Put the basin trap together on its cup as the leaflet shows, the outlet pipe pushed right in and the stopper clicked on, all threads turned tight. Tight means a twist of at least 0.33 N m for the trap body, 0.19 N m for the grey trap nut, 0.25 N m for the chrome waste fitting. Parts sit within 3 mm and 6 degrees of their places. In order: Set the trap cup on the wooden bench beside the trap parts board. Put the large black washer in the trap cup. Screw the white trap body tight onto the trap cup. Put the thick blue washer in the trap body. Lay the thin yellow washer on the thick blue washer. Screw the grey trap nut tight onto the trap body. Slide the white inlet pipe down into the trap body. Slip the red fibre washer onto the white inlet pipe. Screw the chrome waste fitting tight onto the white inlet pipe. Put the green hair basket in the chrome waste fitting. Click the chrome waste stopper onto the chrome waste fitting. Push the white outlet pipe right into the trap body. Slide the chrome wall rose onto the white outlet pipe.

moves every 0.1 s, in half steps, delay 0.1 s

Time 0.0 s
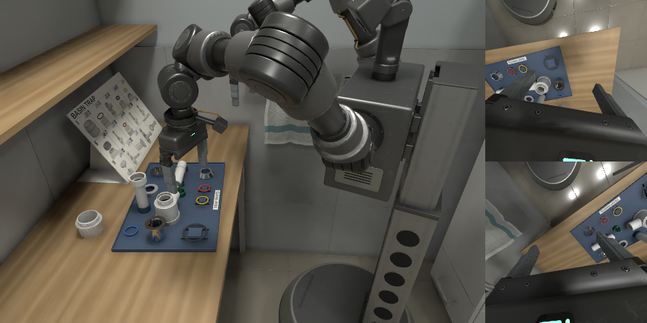C532 R499612524500600500453500412110e564525547 L466616420500600500454500411110e512537377

hold
R500496500 L500496500
R500486500e500488500 L500486500e500486500
R500474500e500472500 L500472500e500472500
R502460500e500460500 L502460500e500460500
R502452500e502456500 L502452500e502456502
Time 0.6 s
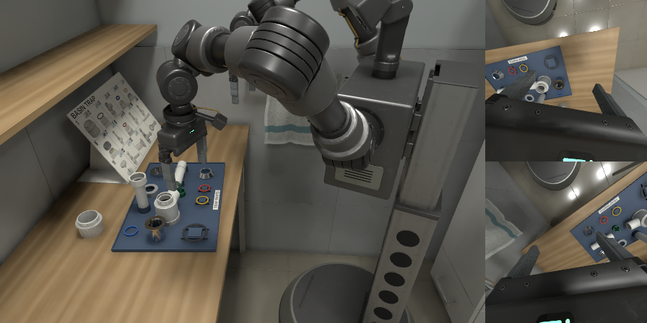C532 R499609524500600500453500412110e565522547 L466613420500600500454500411110e513534377

R500446500e504454500 L502448500e504452502
R500448502e502454498 L500448502e502452502
R500454502e502454500 L500452502e500454500
R500456500e500456500 L500456500e500456500
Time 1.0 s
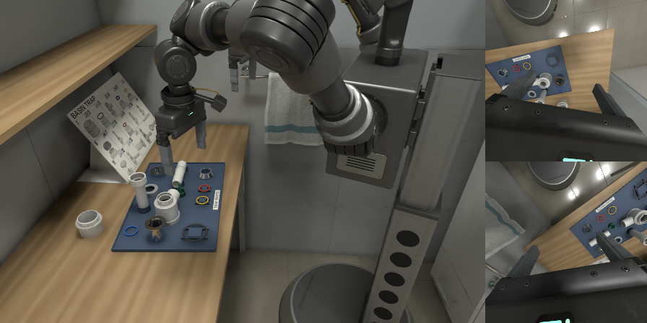C532 R499599524500600500453500412110e565513546 L467603420500600500454500411110e513524377

R500456500e500456500 L500456500e500456500
R500456500e500456500 L500456500e500456500
R502456500e500456500 L500456500e500456500
R502458500e500456500 L500458500e500456500
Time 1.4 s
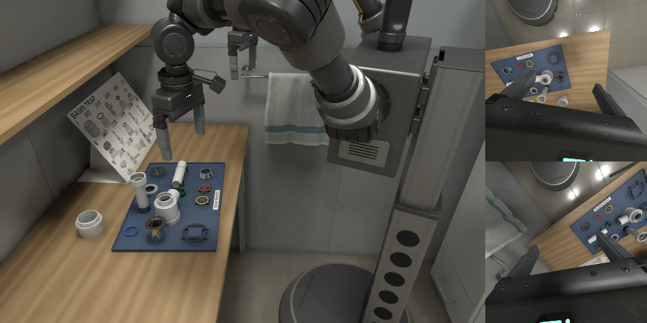C532 R499591524500600500453500412110e565504546 L466594420500600500454500411110e513515377

R500458500e500456502 L500458500e498458498
R500458500e498456500 L502458500e498458498
R500454500e500454500 L500454500e500454500
R500456500e500454500 L500454500e500454500
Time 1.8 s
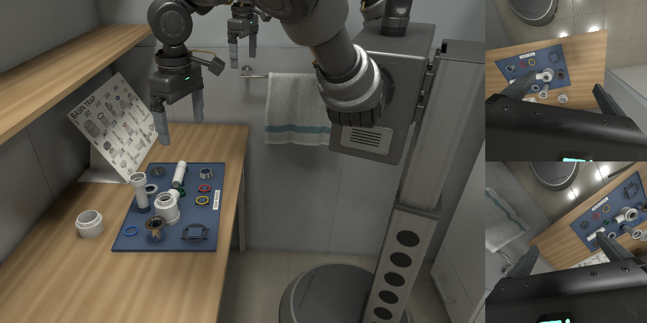C532 R499581524500600500453500412110e565495546 L466585420500600500454500411110e513506377

R502460502e498458502 L502460500e498458498
R502470502e494462504 L502470502e494464496
R500482500e496476502 L500482502e496478498
hold
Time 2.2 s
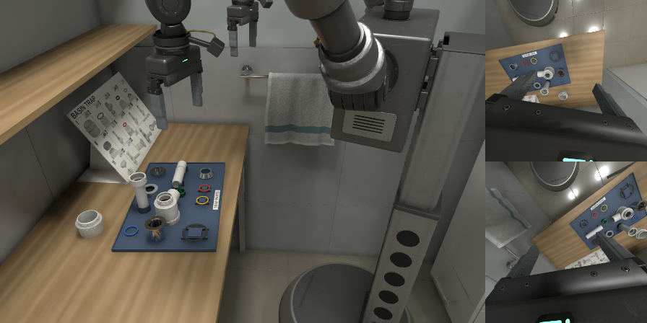C532 R499573524500600500453500412110e565486547 L467577420500600500454500411110e513498377

hold
hold
hold
L502498500
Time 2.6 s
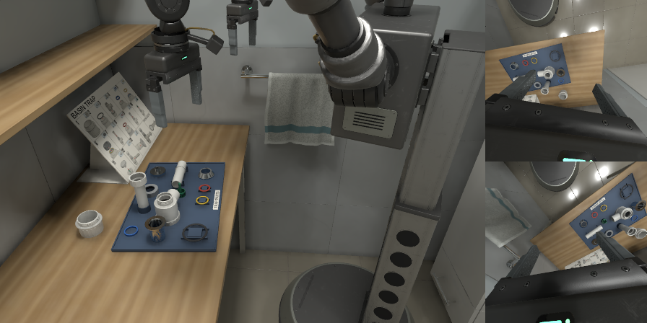C532 R499572524500600500453500412110e564485547 L466576420500600500454500411110e512497377

hold
B500500505
B501500513
B502500522
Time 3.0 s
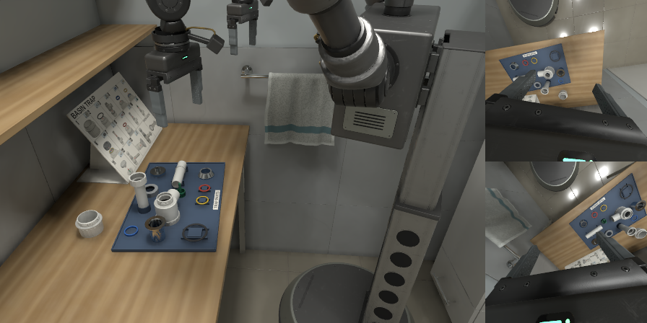C532 R499572524500600500454500411110e564485547 L467576419500600500454500411110e513497376

B502500531
L500500496 B503500540
B503500549
R500500496 B504500555
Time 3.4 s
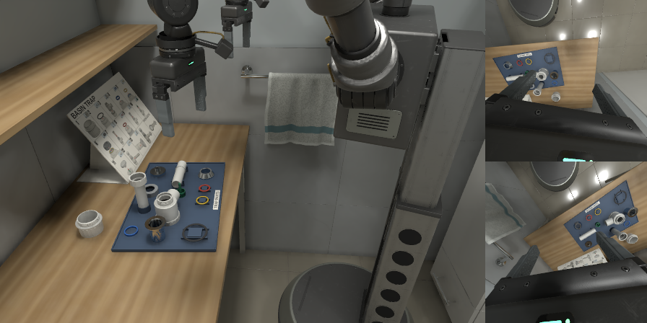C532 R495572515500600500462500408110e558485543 L471576408500600500462500408110e521497369

L502500498 B504500561
B505500568
B505500573
B506500576
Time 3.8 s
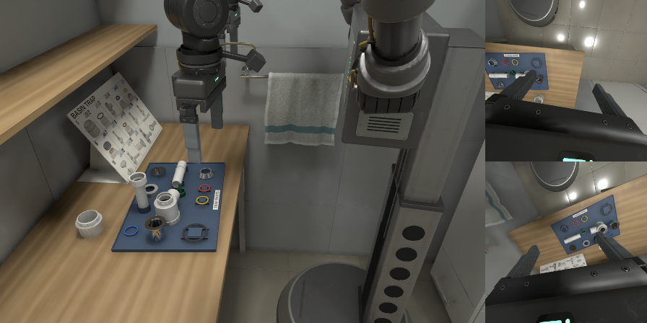C532 R488572495500600500479500402110e545485534 L485576386500600500479500402110e541497357

B506500579
R500498500 B506500582
L503498499 B506500584
L503498499 B506500583
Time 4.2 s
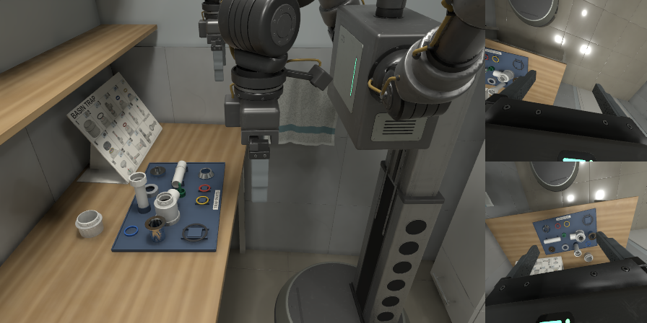C532 R484572468500600500502500400110e531485520 L507576361500600500503500400110e568497346

B506501581
B505501580
B505501577
B505500572
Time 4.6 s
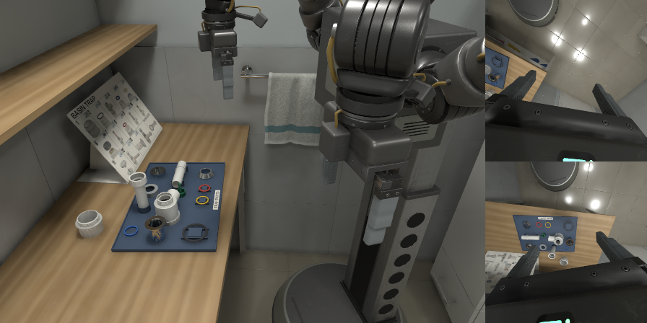C532 R487572444500600500524500403110e520485502 L532576344500600500524500403110e599497343

B505500568
B505500562
L498500501 B504500554
B503500547
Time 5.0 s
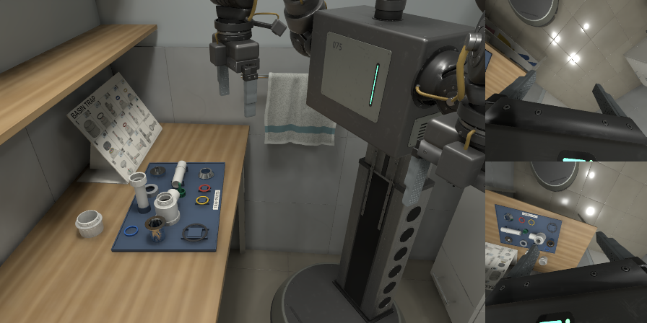C532 R496572419500600500545500411110e515485485 L563576332500600500546500411110e624497345

B503500540
R500500504 L499498503 B503500531
B502500522
R496500502 L496500502 B501500512
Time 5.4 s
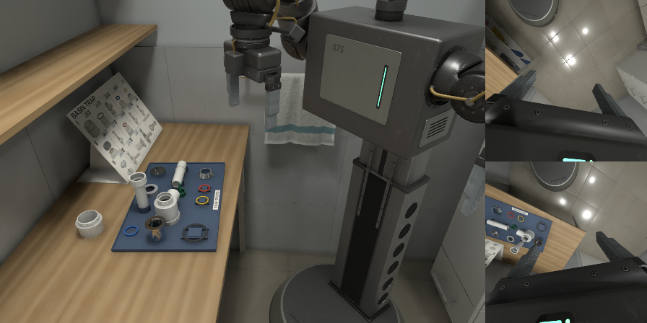C532 R503572407500600500556500417110e513485475 L580576329500600500556500417110e639497349

L495498503
R497500504 L496498502
hold
hold
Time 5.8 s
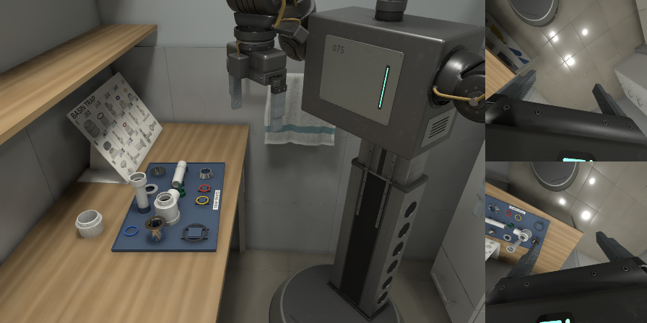C532 R504572405500600500558500418110e513485473 L582576328500600500558500418110e641497350

hold
hold
E495501
E476504
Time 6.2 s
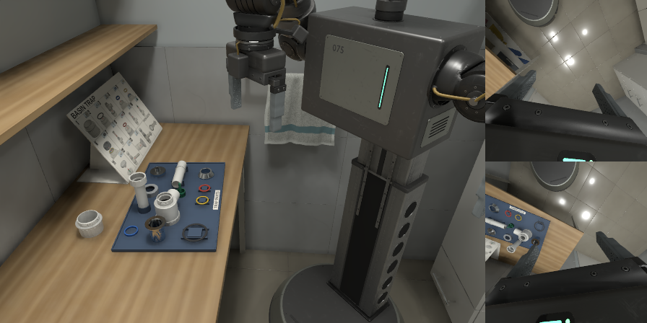C532 R504572405500600500558500418110e513485473 L582576328500600500558500418110e641497350

E444509
E410514
E382518
E367521
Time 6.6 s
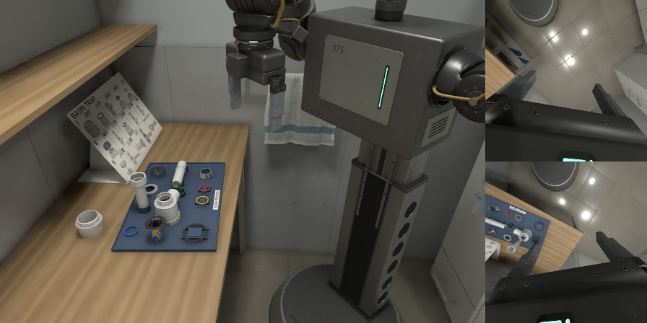C532 R504572405500600500558500418110e513485473 L582576328500600500558500418110e641497350

E366521
E380519
E409514
E446508
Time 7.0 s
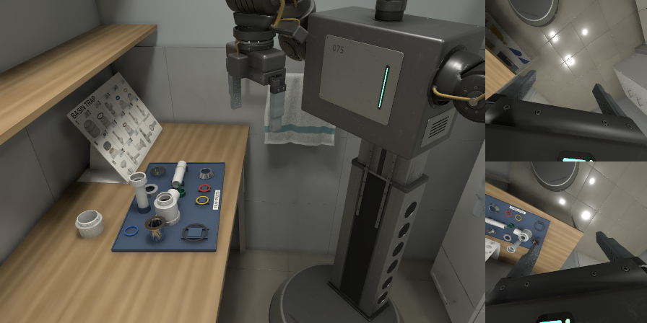C532 R504572405500600500558500418110e513485473 L582576328500600500558500418110e641497350

hold
hold
hold
hold
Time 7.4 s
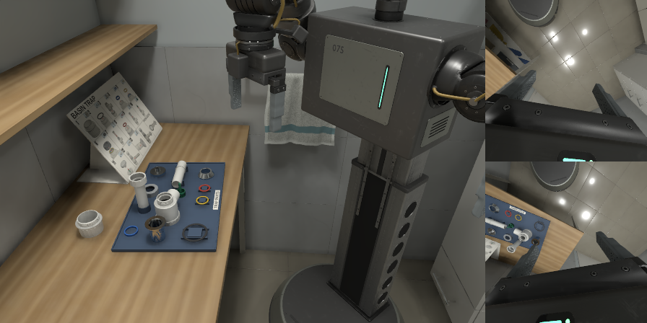C532 R504572405500600500558500418110e513485473 L582576328500600500558500418110e641497350

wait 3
L500502500
L500506502502502500500
L500514502506504503500e503504496
L499520504508508503500e505506495
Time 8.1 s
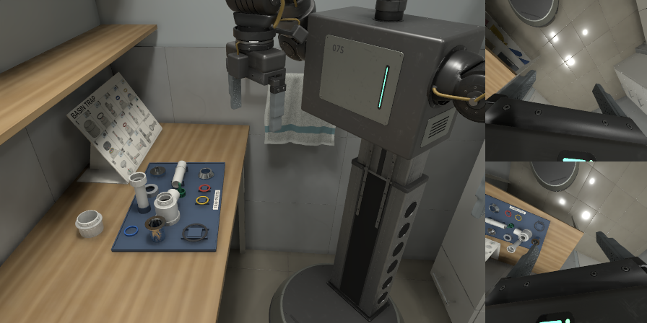C532 R504572405500600500558500418110e513485473 L582577329500600501557501418110e641497350

L501526506509510504500e507510493
L501534508511512506500e510514490
L502540511515512509500e512516490
L501546514517514509500e515520486
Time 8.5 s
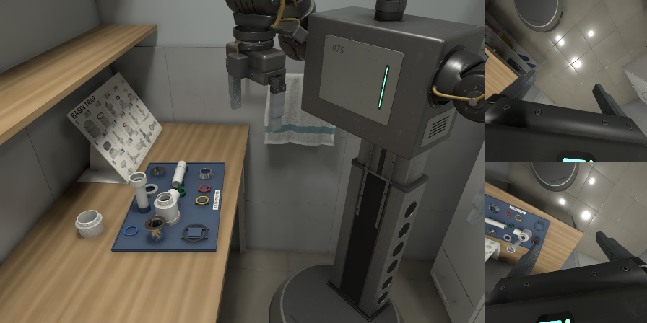C532 R504572405500600500558500418110e513485473 L582583330497600508551509414110e642499348

L503550519518516511500e515522486
L502556525520518514500e517526485
L501558529523518518500e519528483
L502560535525520521500e519530483
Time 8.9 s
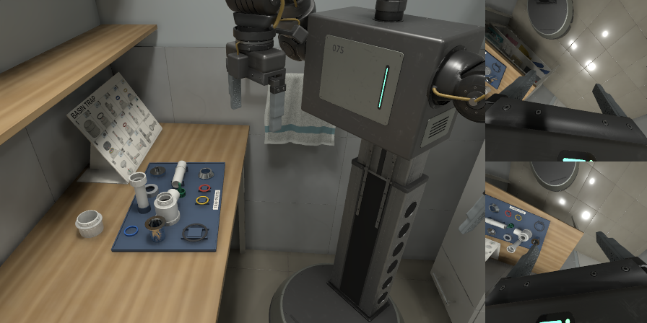C532 R504572405500600500558500418110e513485473 L582593334490597522539524411110e645503345

L503560541526520523500e522532482
L503558549527520527500e524538482
L500556555529518532500e526540482
L501552561528516536500e526544482
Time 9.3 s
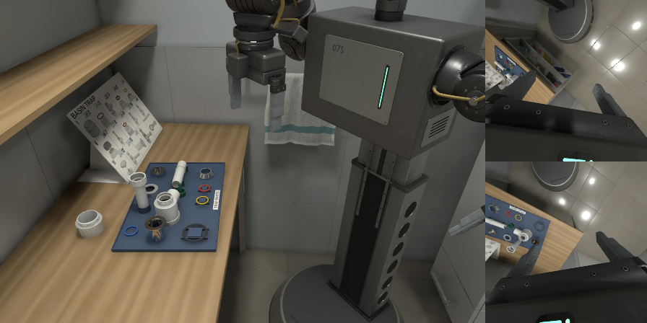C532 R504572405500600500558500418110e513485473 L583604341480590540523544413110e649510342

L500546567527514540500e528546483
L499536569529512544500e527548485
L499528571528510548500e527548487
L497518571527504552500e527554487
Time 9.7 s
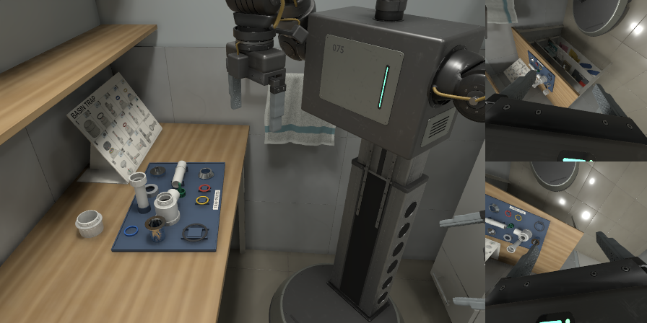C532 R504572405500600500558500418110e513485473 L583615356461568562496566425110e654519338

L496508568525498553500e529554487
L496498564522494555500e528558489
L498488557518488558500e530560493
L500478547516480558500e529560495
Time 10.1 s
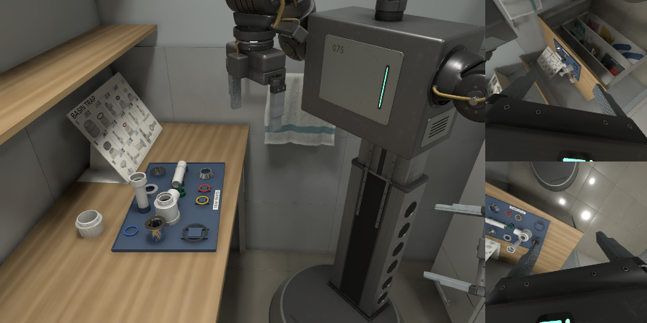C532 R504572405500600500558500418110e513485473 L582616370439538570470571436110e659530335

L502472535512472557500e529560497
L506468523508466554500e523562496
L510466510503460551500e524566500
L513470498495452548500e526570503
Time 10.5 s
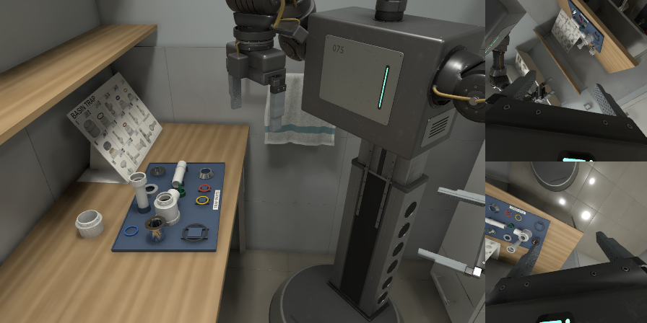C532 R504572405500600500558500418110e513485473 L583610376418504557457560433110e665543335

L506488487479446545500e530584505
L491514484461446536500e527598509
L471540491447454523500
L453556503441466511500
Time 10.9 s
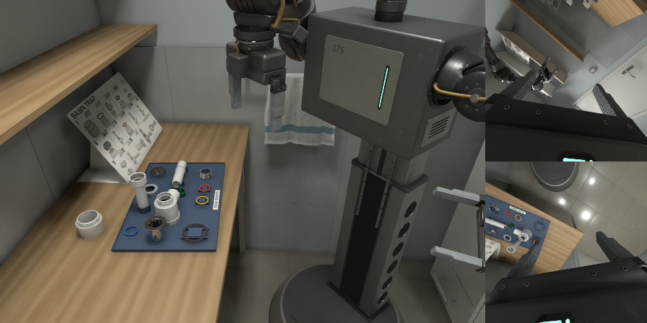C532 R504572405500600500558500418110e513485473 L584609374405486529468539414110e671559336

L438564515436478504500
L428564525435488500500e478588498
L422562535431496498500e466582496
L419558544427502497500e457576492
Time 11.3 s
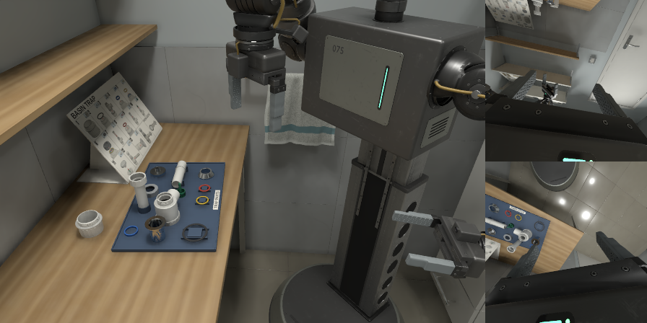C532 R504572405500600500558500418110e513485473 L570623378402491517484490402110e669579336

L420554550423506498500e450574493
L421548553423512500500e445564492
L422542557421516500500e439558491
L424538557418520503500e433552490
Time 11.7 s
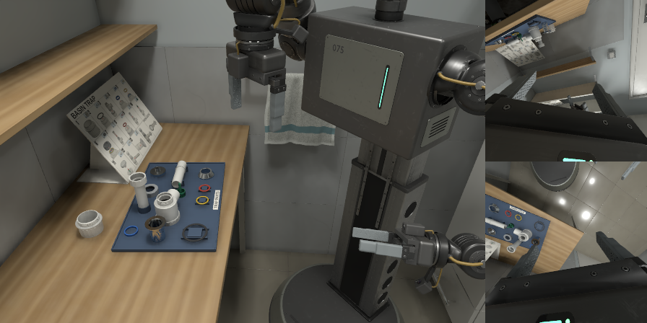C532 R504572405500600500558500418110e513485473 L553633388403502524479442422110e659595335

L428532558420522506500e429546489
L433528557417524507500e425538490
L437524554419526509500e423530490
L442522552418528513500e421526489
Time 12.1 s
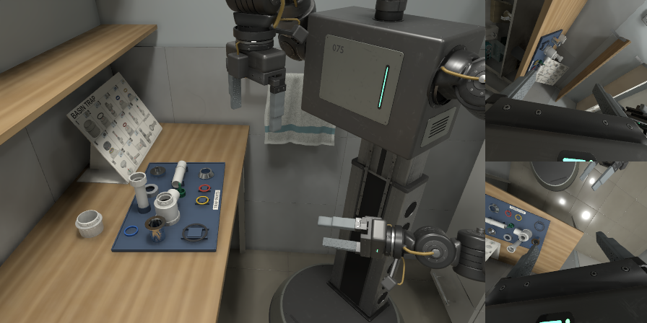C532 R504572405500600500558500418110e513485473 L539640399407514535474408470110e644605333

L447518547420530514500e420520491
L451514544422530516500e420512491
L454510538424530516500e420506493
L459510537426530517500e421502496
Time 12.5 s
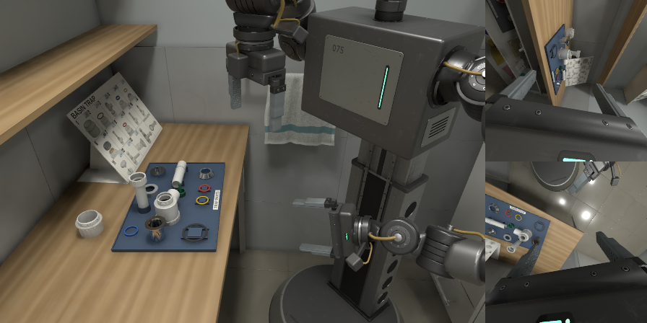C532 R504572405500600500558500418110e513485473 L528643409413526542485405529110e628609331

L462508532428528517500e425500496
L465504526432528518500
L468502520436528517500
L470502517440526517500
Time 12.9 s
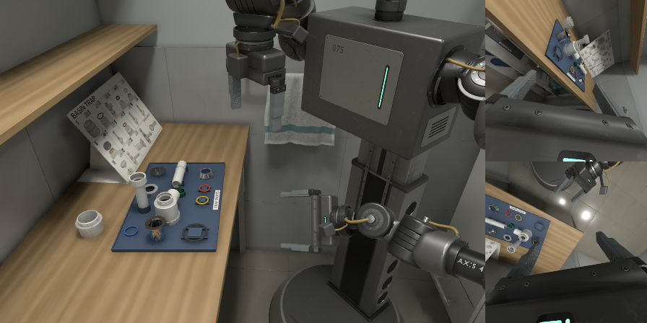C532 R504572405500600500558500418110e513485473 L520645415418537543506431572110e612610331

L473500515444524516500e441486499
L475500512448522515500e441482499
L478498508453520514500e449482499
L480498507457518510500e459488501
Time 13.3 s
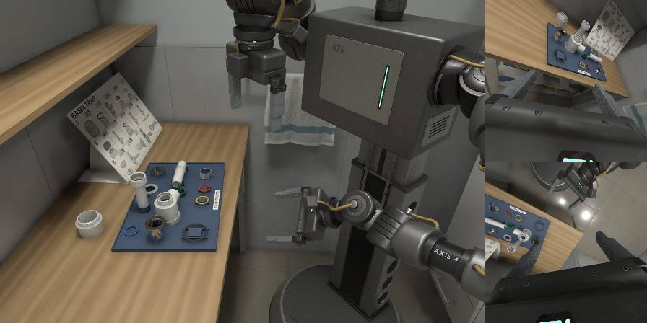C532 R504572405500600500558500418110e513485473 L515645418420545541526465590110e600607331

L485498505464516510500e465488502
L487496504470514509500
L489498504474512507500
L489498502480508507500
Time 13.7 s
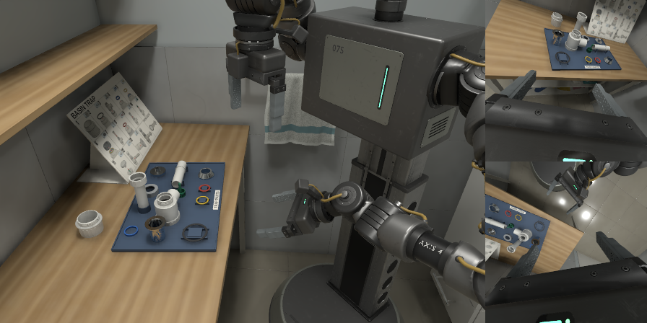C532 R504572405500600500558500418110e513485473 L511644419421549538538490592110e593605331

L494498501487506504500
L496498501491504502500
hold
hold
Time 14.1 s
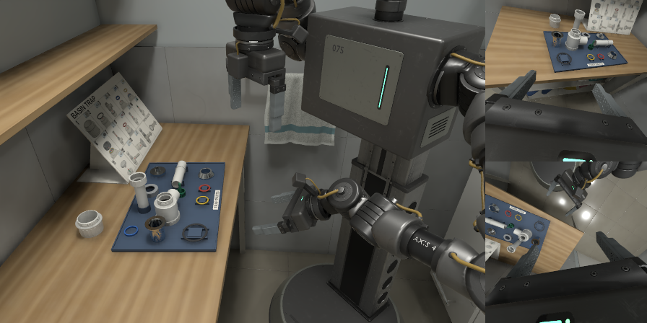C532 R504572405500600500558500418110e513485473 L510644419421550536542500591110e590604331

hold
R480516509500520502477
R456532516497544506500
R432552528495564507500 L500500500
R414564535492574509500e420528514
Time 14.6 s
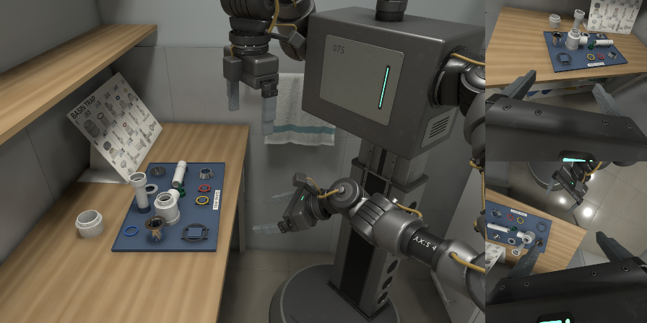C532 R500575406498600499546500411105e510486474 L510644419421550536542500591110e590604332

R403572539492578509500e397544516
R399574542490580508500e395554519
R397576542488580508500e396564525
R397574542486580510500e403566529
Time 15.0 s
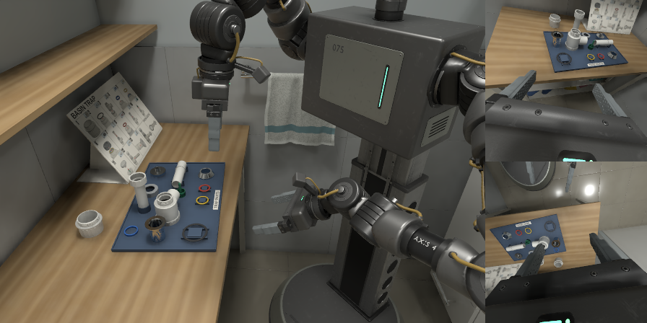C532 R481589414492600497493496400087e491494477 L510644419421550536542500591110e590604332

R401572541486578508500e407572530
R401574543484578507500e417572531
R399576542482578507500e418580538
R399574540480576507500e425582541
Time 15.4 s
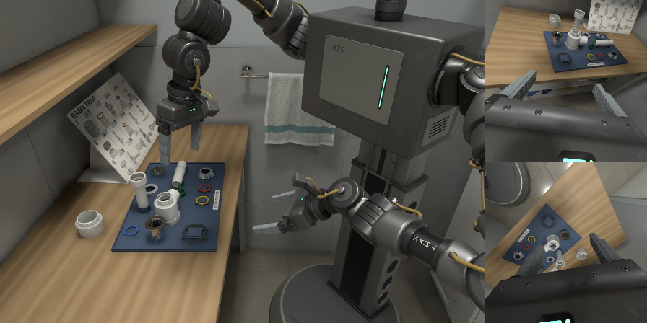C532 R463602422485599494447487416087e472508484 L510644419421550536542500591110e590604332

R399574540479576504500e437576541
R399576540479578504500e448572539
R399576540477578504500e447584545
R399574538475576504500e451592548
